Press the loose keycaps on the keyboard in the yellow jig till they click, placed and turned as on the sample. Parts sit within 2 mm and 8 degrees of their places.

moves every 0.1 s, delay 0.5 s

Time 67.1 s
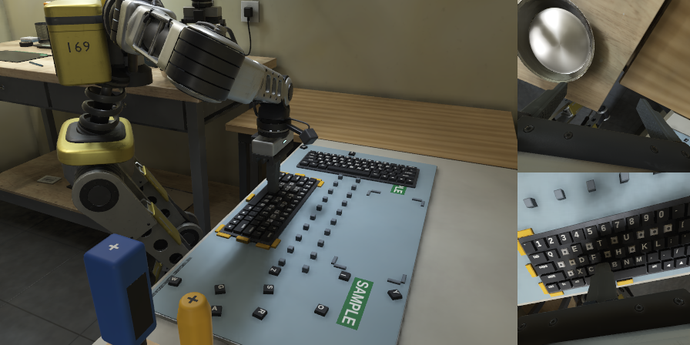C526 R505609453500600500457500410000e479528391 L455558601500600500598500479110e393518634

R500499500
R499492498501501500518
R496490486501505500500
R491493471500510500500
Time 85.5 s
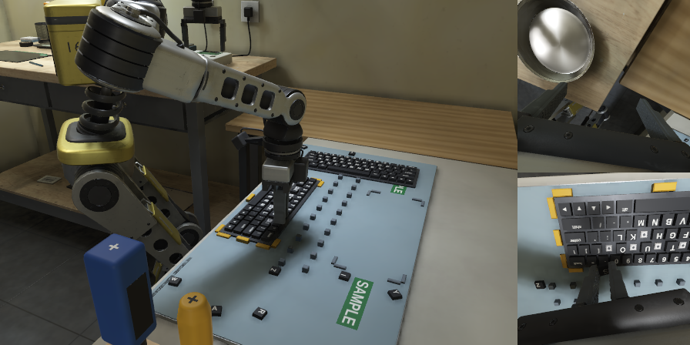C526 R509607432500600500530500595016e463524384 L455558601500600500598500479110e393518634

R504503520
hold
hold
hold
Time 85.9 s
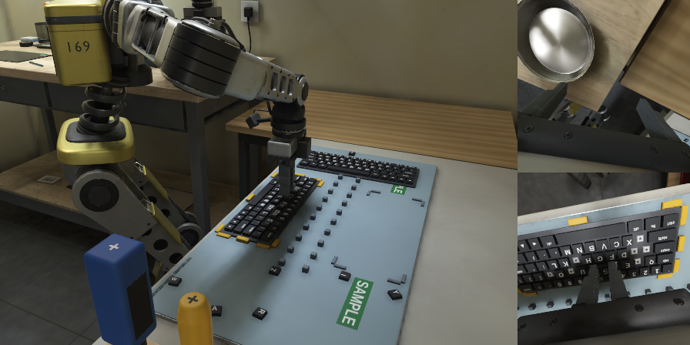C526 R513607455500600500540500591016e486528395 L455558601500600500598500479110e393518634

hold
hold
R500503500
R501505499500500500505
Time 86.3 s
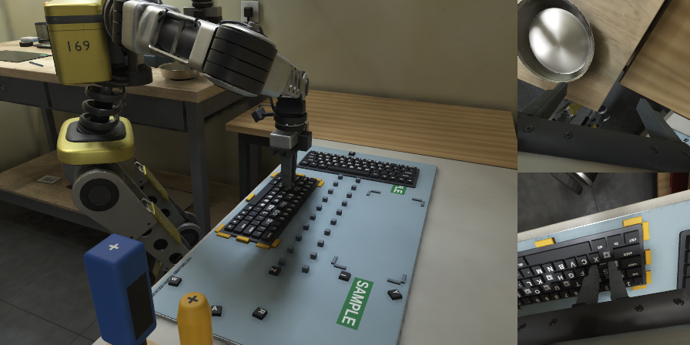C526 R514608462500600500543500590016e490529398 L455558601500600500598500479110e393518634

hold
hold
hold
hold
R500498500
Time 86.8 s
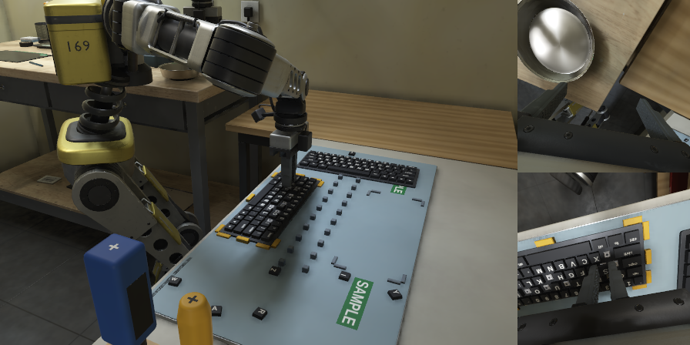C526 R514609462500600500543500590021e490529398 L455558601500600500598500479110e393518634

R500497500500500500479
hold
R500499500
hold
R500501500
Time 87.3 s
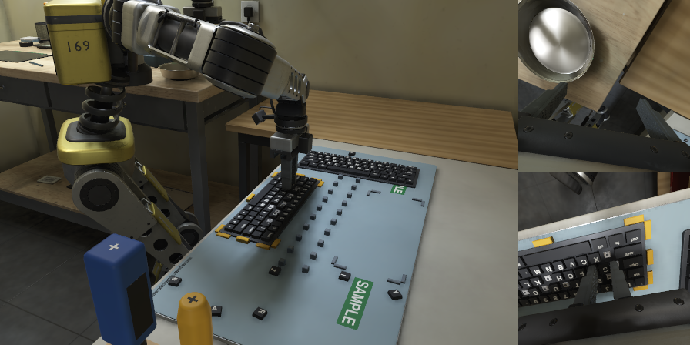C526 R514609462500600500543500590021e490529398 L455558601500600500598500479110e393518634

R500505500
R499509500
R499508500
hold
hold
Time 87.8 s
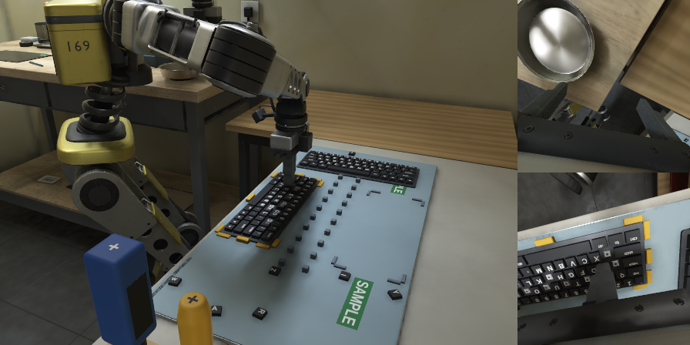C526 R514608462500600500543500590000e490529398 L455558601500600500598500479110e393518634

R499499500
R500492502500499501518
R503490514501492500500
R506493528500484500500
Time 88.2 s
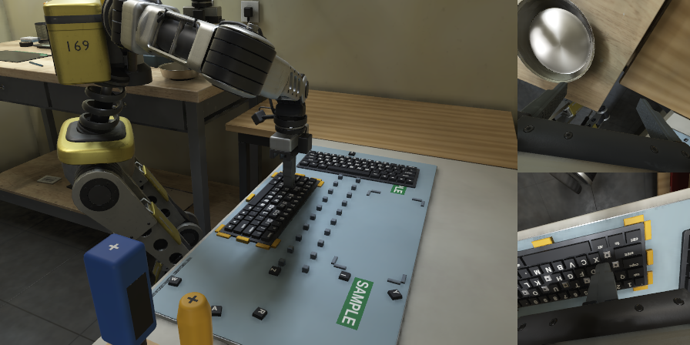C526 R514609462501600500543500590000e490529398 L455558601500600500598500479110e393518634

R510498542500476500500
R512499552500471500500e537501545
R513499556500469500500
R513499556500469500500
R512500555500469500500
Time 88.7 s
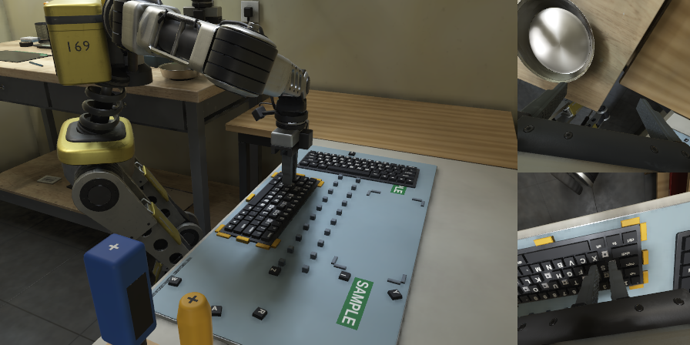C526 R515607468500600500532500595018e495529402 L455558601500600500598500479110e393518634

R512500555501468500500
R512500556501468500500
R512501553501470500500
R510503544500475499500
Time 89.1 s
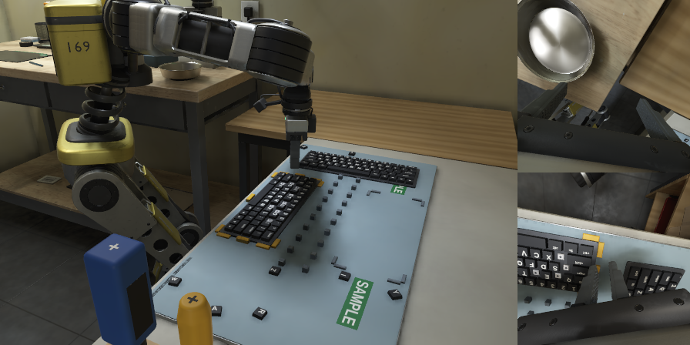C526 R521606491500600500487500599018e509531423 L455558601500600500598500479110e393518634

R508505533500481499500
R505504518501490500500
R502502505501497500500
hold
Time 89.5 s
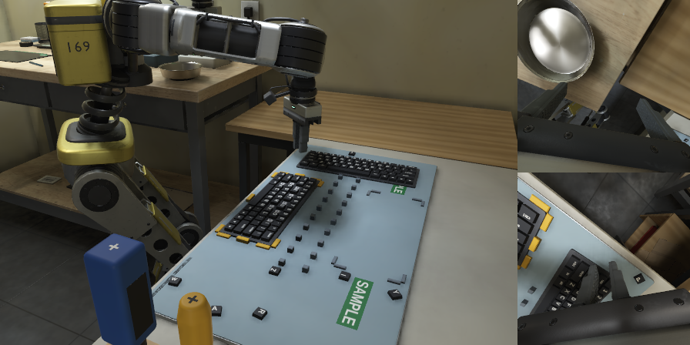C526 R526606513499600500448500585018e516533446 L455558601500600500598500479110e393518634

R500500499
hold
hold
R501505500
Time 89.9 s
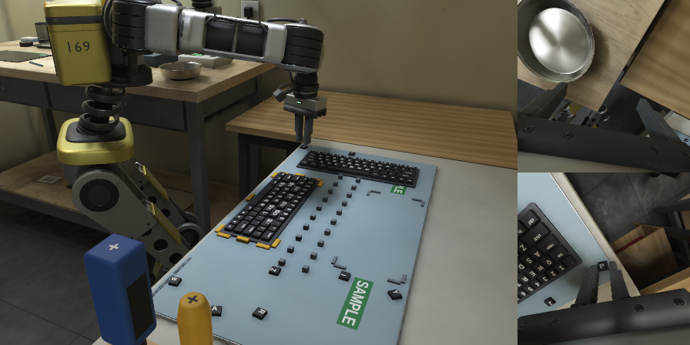C526 R529608524499600500429500571018e516534456 L455558601500600500598500479110e393518634

R502509500
R501510500
R500508500
R500505500
hold
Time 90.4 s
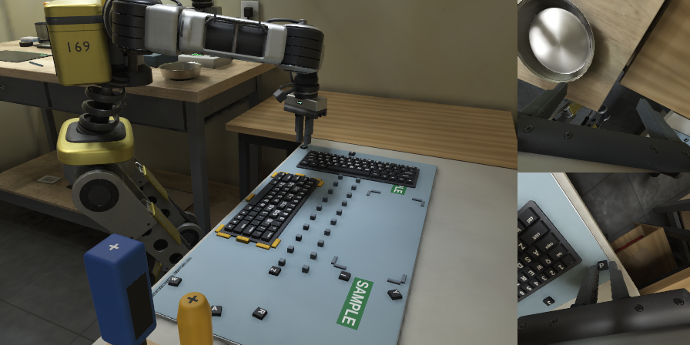C526 R529608524500600500429500571018e516534456 L455558601500600500598500479110e393518634

R500500500500501500497
hold
R500500500500500500500
hold
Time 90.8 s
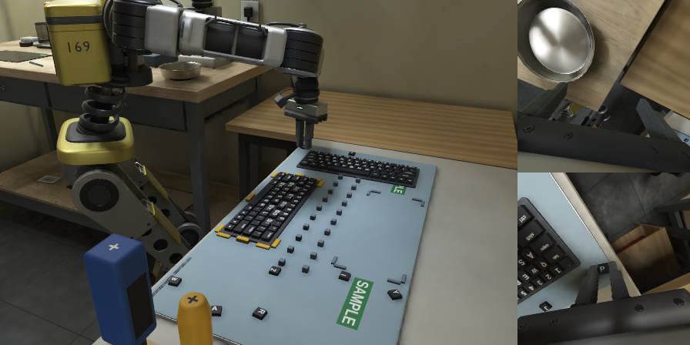C526 R529612524500600500429500571018e516536456 L455558601500600500598500479110e393518634

hold
R500492500
R499484497500498500500
R496485484500491500500
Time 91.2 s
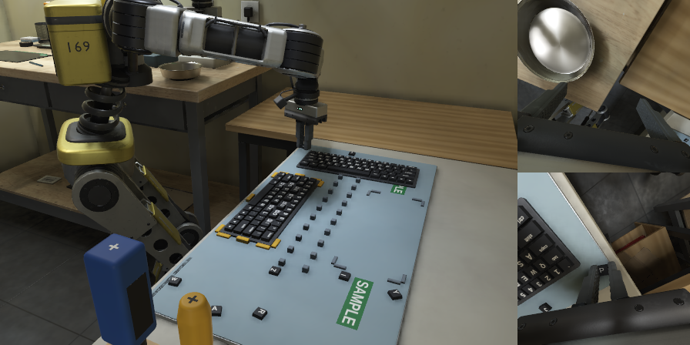C526 R529612524500600500430500571016e516536456 L455558601500600500598500479110e393518634

R491493468500482500500e500489468
R488498452500474500500
R485499442500468500500
R484500438500465500500
R483500438500465501500
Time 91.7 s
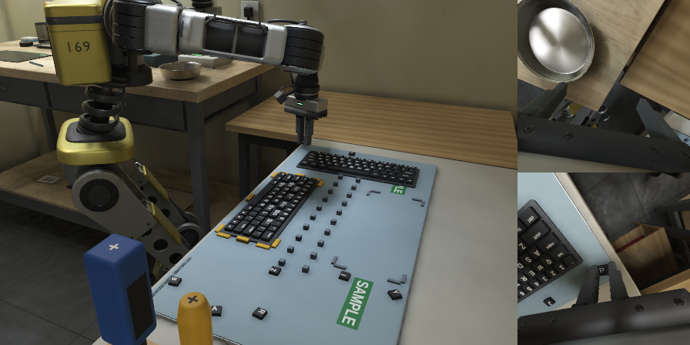C526 R528607519500600500423500564016e516533453 L455558601500600500598500479110e393518634

R483500438499465501500
R483501437499465500500
R484501437500465500500
R484500437500464501500
